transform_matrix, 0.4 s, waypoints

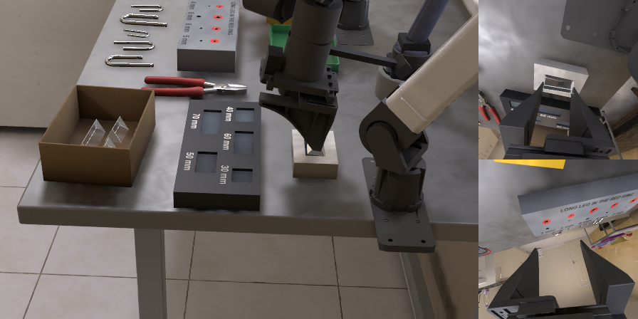R 299 -319 112, 68 26 -69, -20 97 16, 75. L 162 216 47, 16 -6 -99, 0 100 -6, 49. Camera 259 1107 564, 1 -84 -54, -100 -3 3
right matrix: -0.708 -0.202 0.676 0.299 -0.031 0.966 0.257 -0.319 -0.705 0.161 -0.690 0.112; gripper: 0.075
left matrix: -0.988 0.004 0.157 0.162 -0.006 0.998 -0.061 0.216 -0.157 -0.062 -0.986 0.047; gripper: 0.049

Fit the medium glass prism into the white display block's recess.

right matrix: -0.708 -0.203 0.676 0.299 -0.031 0.966 0.257 -0.319 -0.705 0.161 -0.690 0.112
left matrix: -0.999 -0.003 0.047 0.164 -0.003 1.000 0.006 0.216 -0.047 0.006 -0.999 0.041; gripper: 0.046
